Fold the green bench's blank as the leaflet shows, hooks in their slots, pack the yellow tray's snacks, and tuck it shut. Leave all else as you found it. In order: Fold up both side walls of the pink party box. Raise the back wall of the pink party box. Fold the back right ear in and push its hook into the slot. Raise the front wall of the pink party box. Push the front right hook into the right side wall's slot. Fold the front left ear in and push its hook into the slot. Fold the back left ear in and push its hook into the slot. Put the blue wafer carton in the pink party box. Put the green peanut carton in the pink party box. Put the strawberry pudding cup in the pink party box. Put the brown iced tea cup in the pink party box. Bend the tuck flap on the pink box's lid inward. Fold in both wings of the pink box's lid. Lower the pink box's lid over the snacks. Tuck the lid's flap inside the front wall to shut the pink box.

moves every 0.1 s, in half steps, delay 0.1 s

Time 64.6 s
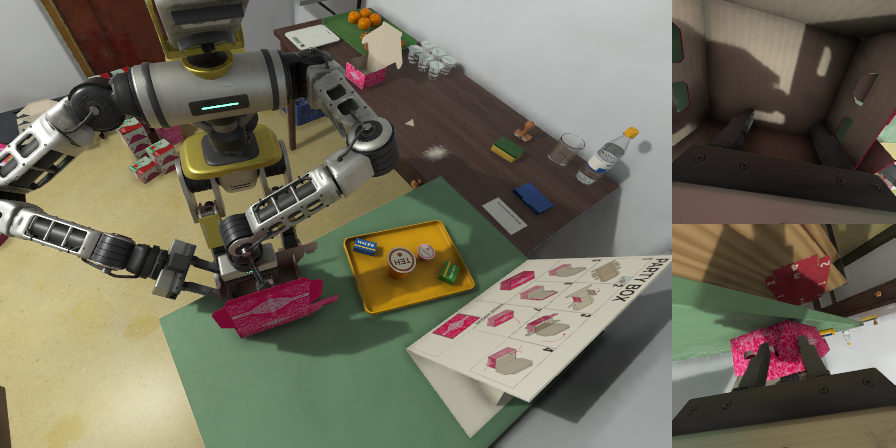C556 R453677325587550495506500600040e338645352 L468686329500600500406500465080e527605362

hold
R502504495500492500500
R505506489500484500500
R509506491502480501500
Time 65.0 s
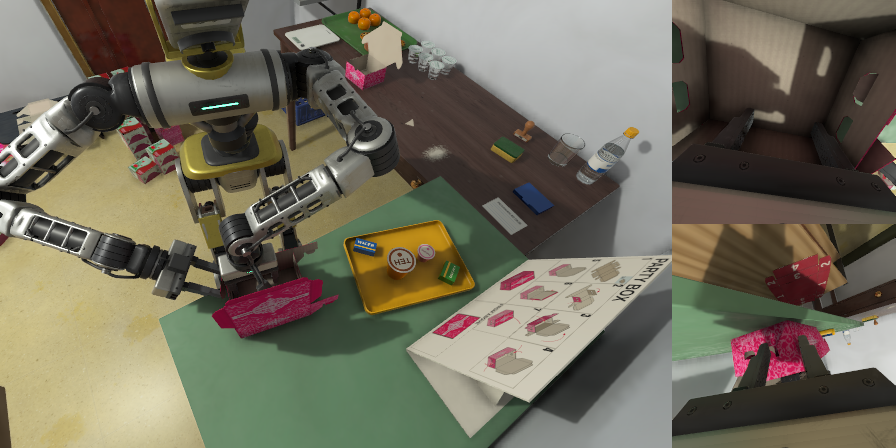C556 R453677325587550496504500600040e338645352 L468686329500600500406500465080e527605362

R511504496500480500500
R511502500500484500500
R512500503500492500500
R512498503
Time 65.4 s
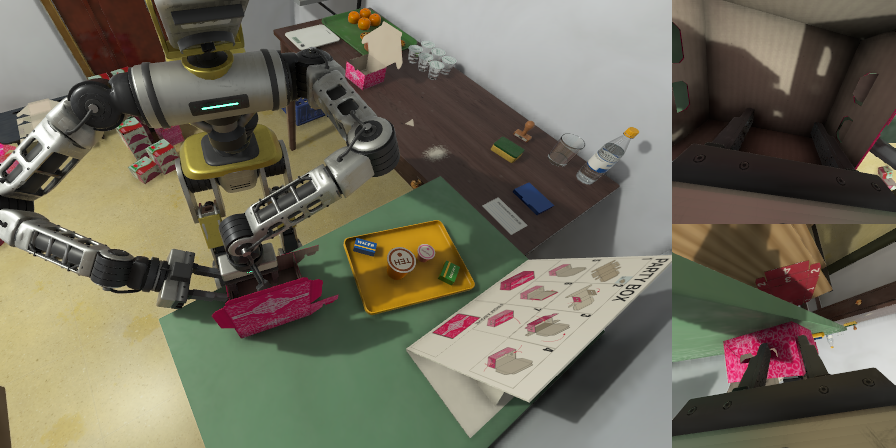C556 R455678324586550509490500600040e342648349 L468686329500600500406500465080e527605362

R512496503
hold
R506496501
hold
